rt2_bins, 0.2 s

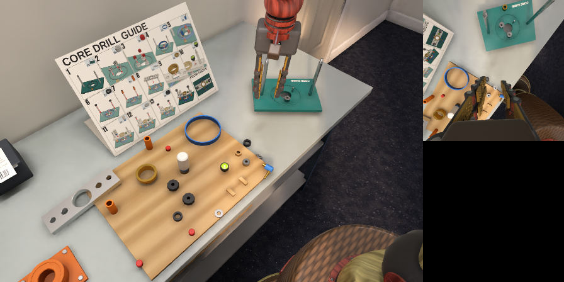R 491 -206 189, 0 -1 -100, -82 -57 1, 37. Camera 170 294 700, 46 -42 -78, -69 -72 -1

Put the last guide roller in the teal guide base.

0 115 160 114 128 127 156 183
